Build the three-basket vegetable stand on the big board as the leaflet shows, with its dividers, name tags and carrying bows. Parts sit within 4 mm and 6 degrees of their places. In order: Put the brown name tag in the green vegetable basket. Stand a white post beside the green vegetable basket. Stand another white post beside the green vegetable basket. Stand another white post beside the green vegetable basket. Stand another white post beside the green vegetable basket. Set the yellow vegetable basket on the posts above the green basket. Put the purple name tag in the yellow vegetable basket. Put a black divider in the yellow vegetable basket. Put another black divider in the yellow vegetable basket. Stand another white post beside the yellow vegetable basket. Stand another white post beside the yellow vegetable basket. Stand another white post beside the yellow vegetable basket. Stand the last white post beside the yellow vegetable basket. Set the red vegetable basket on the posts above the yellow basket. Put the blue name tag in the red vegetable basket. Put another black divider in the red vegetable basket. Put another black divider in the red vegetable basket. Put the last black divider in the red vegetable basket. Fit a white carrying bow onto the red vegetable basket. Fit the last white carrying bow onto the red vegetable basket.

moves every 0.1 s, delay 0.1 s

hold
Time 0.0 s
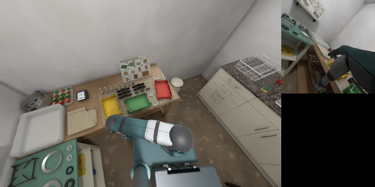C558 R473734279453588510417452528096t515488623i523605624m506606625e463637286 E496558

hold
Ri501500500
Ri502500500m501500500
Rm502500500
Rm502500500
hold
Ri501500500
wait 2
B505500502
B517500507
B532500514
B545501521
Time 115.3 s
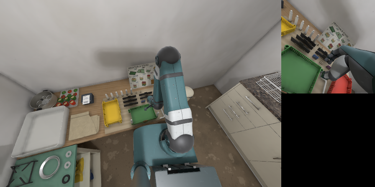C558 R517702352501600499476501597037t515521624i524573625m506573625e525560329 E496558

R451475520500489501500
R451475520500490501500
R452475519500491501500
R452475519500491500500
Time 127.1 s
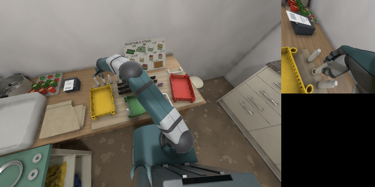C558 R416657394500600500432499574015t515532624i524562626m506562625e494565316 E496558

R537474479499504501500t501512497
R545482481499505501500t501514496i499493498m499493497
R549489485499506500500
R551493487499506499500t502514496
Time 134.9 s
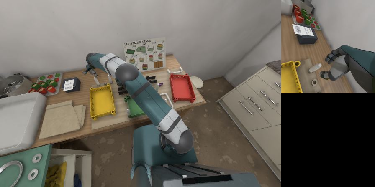C558 R402651392501600499428501569037t515521624i524573625m507573625e487573316 E496558

hold
hold
hold
hold
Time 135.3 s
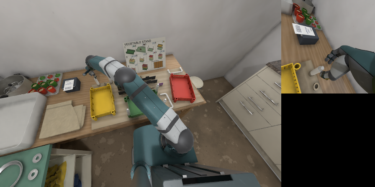C558 R399654392500600500427500569037t515521624i524573625m507573625e485577317 E496558

R500508500t500503499
R499516500t501507499i500498500m500497500
R499521500t500502500i500500501m500499500
R500522500t500506499i500498500m500497499
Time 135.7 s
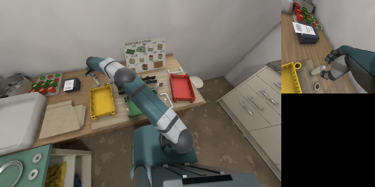C558 R399657392500600500427500569034t515524624i524572625m507572625e484579318 E496558

R500522500t500499500i500497500m500498500
R500520500t500503500
R500511501t500497501i500501500m500501501
R501504500t500503500i500499500m500499500
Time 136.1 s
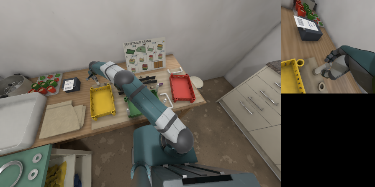C558 R399666392500600500427500569028t515526624i524570625m507570625e483583319 E496558

Rt500498500i500499500m500499500
Rt500498500i500499500m500499500
Rt500503500i500495500m500495500
Rt500504500
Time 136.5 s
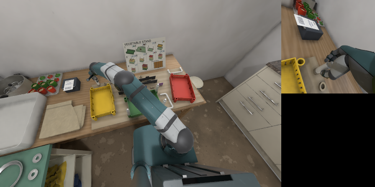C558 R399668392500600500427500569027t515526624i524568625m507568625e483584319 E496558

Ri500495500m500495500
Rt500503500i500495500m500495500
Rt500503500i500495500m500495500
Ri500495500m500495500
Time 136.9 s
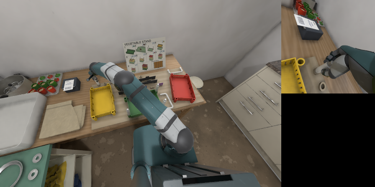C558 R399667392500600500427500569018t515529624i524562625m507562625e483584319 E496558

Rt500501500i500499500m500499500
Rt500508498i499498499m500498499
Rt501513496i499495498m499496497
Rt501514496m499494497
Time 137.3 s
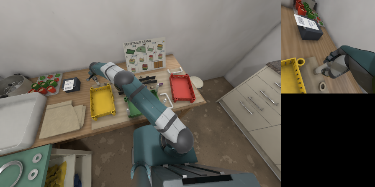C558 R399667392500600500427500569015t515531624i524561625m507561625e483584319 E496558

R500499500t501514496i499492498m499493497
R500492500
R501484500
R504478498
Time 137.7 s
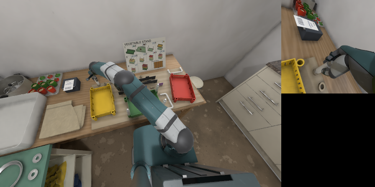C558 R399664392500600500427500569014t515531624i524560626m506560625e484582318 E496558

R509475495501500500500
R520471489
R531470483501501500500
R539475478
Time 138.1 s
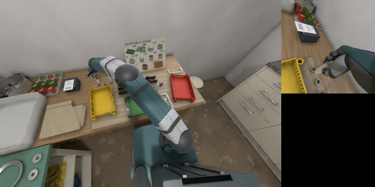C558 R407653388499600501428498569014t515531624i524560626m506560625e490566314 E496558

R543482474500502500500
R544488473499502500500
R545491472499502499500
R545494471499502499500
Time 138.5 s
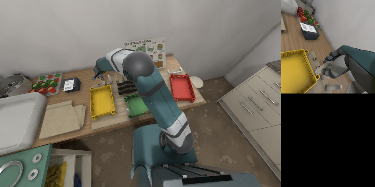C558 R423647378499600502429498571014t515531624i524560626m506560625e499552307 E496558

R545496471499503499500
R546497472499503499500
R546498472499503499500
R545500471499503499500
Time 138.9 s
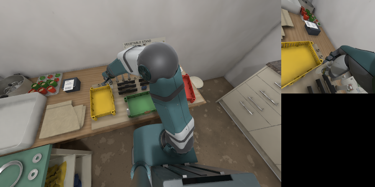C558 R443645365499600502432498573014t515531624i524560626m506560625e511539297 E496558

R545502471499503499500
R544507472499503499500
R541512475498503499500
R530517482498503499500
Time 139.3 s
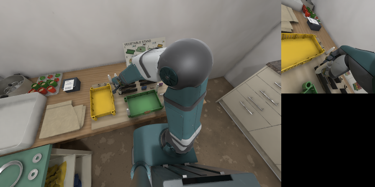C558 R461647353499600501435499576014t515531624i524560626m506560625e522532287 E496558

R518518489499502499500
R509512495
hold
hold
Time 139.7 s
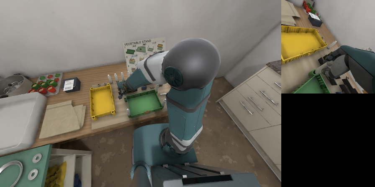C558 R468653348500600500437500578014t515531624i524560626m506560625e524531285 E496558

R500500501
Rt502513496i498492497m500494498
hold
hold
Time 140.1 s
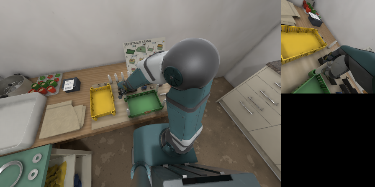C558 R468653349500600500437500578014t515531624i524560625m506560625e524531286 E496558

R499505499
R498510498500499500500
R498512499
R499511499
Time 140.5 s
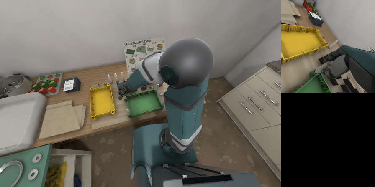C558 R468656348500600500437500577014t515531624i524560625m506560625e523532287 E496558

R500510499
R500509500
R500506500
hold
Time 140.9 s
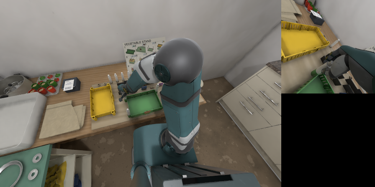C558 R468660348500600500437500577014t515531624i524560625m506560625e520534290 E496558

hold
hold
R502501503500501500500
R504501506500502500500
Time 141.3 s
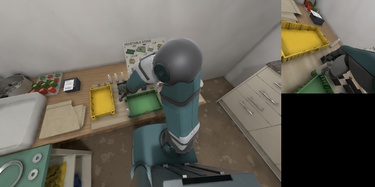C558 R468660348500600500437500577014t515531624i524560625m506560625e520534290 E496558

R505501507500502500500
R505502507500502500500
hold
hold
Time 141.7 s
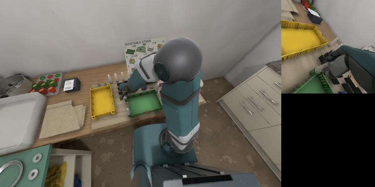C558 R469660351500600500439500579014t515531624i524560625m506560625e520534291 E496558

hold
Rt501507498i499496499m500497499
Rt500501500i500499500m500499500
Rt500498500i500502500m500502500
R501502501t500497500i500504500m500504500
R501501501
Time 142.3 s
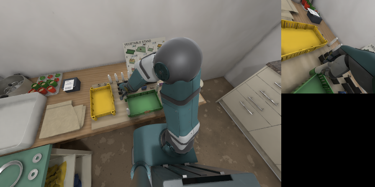C558 R469660351500600500439500579018t515529624i524561625m506561625e520534291 E496558

hold
Rt500501500i500503500m500503500
Rt500501500
R500494500
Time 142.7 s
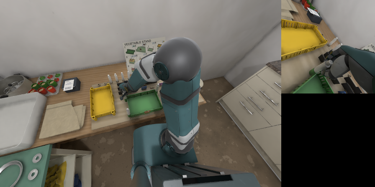C558 R470660351500600500439500579023t515528624i524566625m506566625e520534292 E496558

R500484500t500499500
R500475500
R500471500
R493472499499496497500
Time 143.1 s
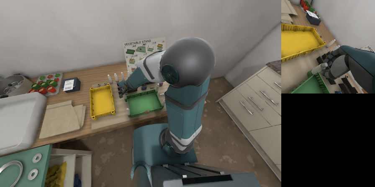C558 R469652351500600500439499579024t515527624i524566625m506566625e523532287 E496558

R481476497498491494500
R467484496497485491500
R457494494496481488500
R451502493496478487500
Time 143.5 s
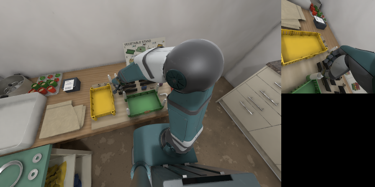C558 R460644350510599498427509568024t515527624i524566625m506566625e524531284 E496558

R449506491496477487500
R449509490496477487500
R448511490496477487500
R448512490496477488500
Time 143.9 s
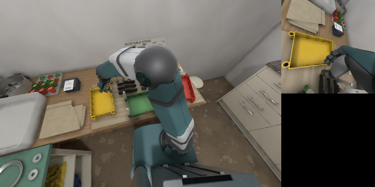C558 R440646347531595499413529539024t515527624i524566625m506566625e509538291 E496558

R448514490496477488500
R447515490496477488500
R447517491496478488500
R450520491496479489500
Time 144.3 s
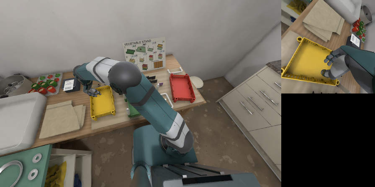C558 R418652343548587507412548505024t515527624i524566625m506566625e489554298 E496558

R455523492496481491500
R464524494497485493500
R476524496498490495500
R487519498499494497500
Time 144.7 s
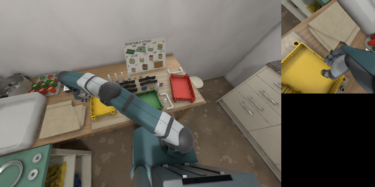C558 R401662340557581516422559480024t515527624i524566625m506566625e471582301 E496558

R494510500
hold
hold
hold
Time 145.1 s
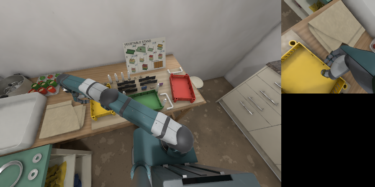C558 R398666340558580517424560477024t515527624i524566625m506566625e467594301 E496558

R500499500500500500500
hold
hold
R500507499
R500515498500499500500
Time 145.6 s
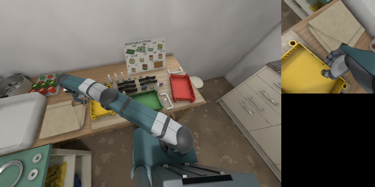C558 R398666340558580517424560477024t515527624i524566625m506566625e467594301 E496558

R500520498
R500521499
R501521500
R500519500
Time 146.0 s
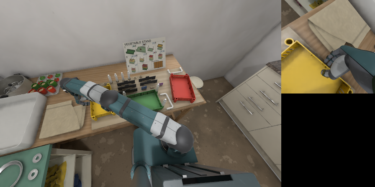C558 R398676339558580518424560476024t515527624i524566625m506566625e466598301 E496558

R500512500
hold
hold
Rt500504500i500495500m500495500
hold
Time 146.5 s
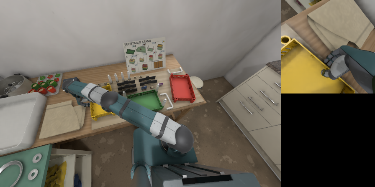C558 R398679339558580518424560476023t515528624i524565625m506565625e466600302 E496558

Ri500495500m500495500
Rt500501501i500495500m500495500
Rt500498500i500495500m500495500
Rt501502499i499499499m500499499
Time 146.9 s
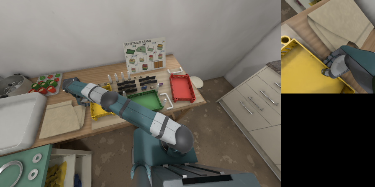C558 R398679339558580518424560476016t515529625i524560626m506560626e466600302 E496558

Rt501509498i499498499m500498498
Rt502515496i499496498m500496497
R500498500t501515496i499495498m500494497
R500493500i499494498m500493497
R500486500m500492497
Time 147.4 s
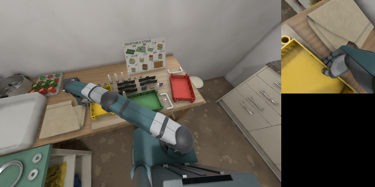C558 R398679339557580518424560476013t515532624i524559625m506561625e466599301 E496558

R501480500
R501477499
R501477499
R501480499
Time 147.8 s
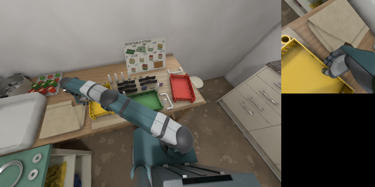C558 R398672340557580518423560476013t515532624i524559625m507561625e467595301 E496558

R500488500
R501495500500500499500
hold
hold
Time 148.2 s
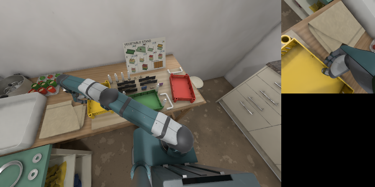C558 R398666340557580518424560476013t515532624i524559625m507561625e468593301 E496558

hold
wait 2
R501499499
hold
hold
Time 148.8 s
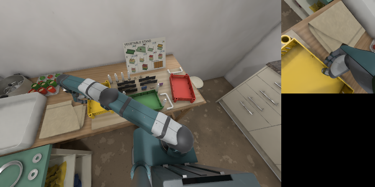C558 R398667340557580518424560476013t515532624i524559625m507561625e468593301 E496558

hold
R505487501500501498500
R510474503499504497500
R520464506498508494500
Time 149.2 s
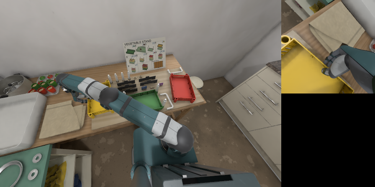C558 R400661340559579516424561478013t515532624i524559625m507561625e469590301 E496558

R529461509497511491500
R536462512496514490500
R541466513497516491500
R544473513498518492500
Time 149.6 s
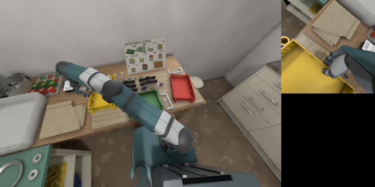C558 R415646345569573499428568489012t515532624i524559625m507561625e475579305 E496558

R546478512499519494500
R547484512501519496500
R547487511502519498500
R546489510502519499500
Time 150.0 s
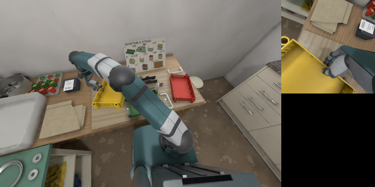C558 R435639350569570480431571509012t515532624i524559625m507561625e488562307 E496558

R544490509503519499500i500496499m499491496
R543492509503519499500
R543493509503519499500
R542493508503519499500
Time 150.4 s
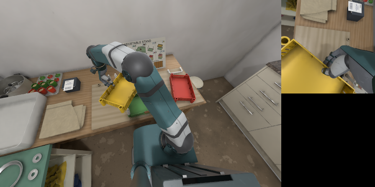C558 R454635354560571464436570532013t515532624i524559625m507561625e502550306 E496558

R541493508503519499500
R540494508502519499500
R539495508502518499500
R538496508503518500500
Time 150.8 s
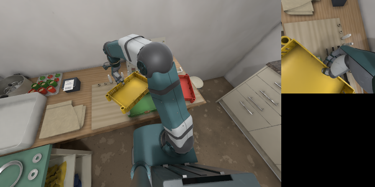C558 R472633357547573451448568551012t515532624i524559625m507561625e513542303 E496558

R538496508503519500500
R538498508502519499500
R538500508501518499500
R537504507502518499500
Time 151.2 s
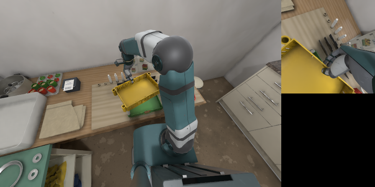C558 R486633360533576443462565565012t515532624i524559625m506561625e521538301 E496558

R535507506502518499500
R527512505501514499500
R518516504501509499500
R508511502500504499500
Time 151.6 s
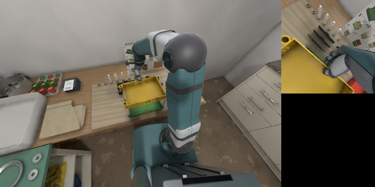C558 R500638363518578439479563575012t515532624i524559625m506561625e528537301 E496558

R502503500
R500499500
hold
R500499500499500499500
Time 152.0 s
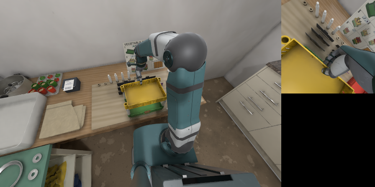C558 R501639363517578439480563575012t515532624i524559625m506561625e528537301 E496558

hold
hold
hold
hold
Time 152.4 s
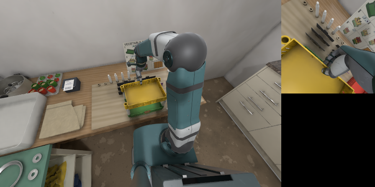C558 R501639363517577439480563575012t515532624i524559625m506561625e528537302 E496558

hold
R500499501
hold
hold
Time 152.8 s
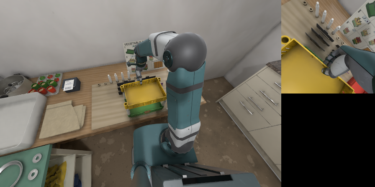C558 R500639363517577439480563575012t515532624i524559625m506561625e528537302 E496558

R500499500499500500500
hold
R501502500
R502507500501501500500
R502509500501502501500
R501509499500501500500
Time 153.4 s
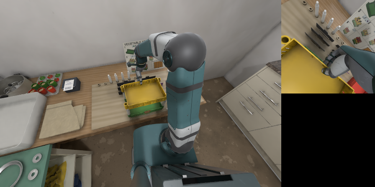C558 R501641363516578440480562576012t515532624i524559625m506561625e528537302 E496558

R501507499500500500500
R500505499501500500500
R500503499501500501500
R501503499501500501500
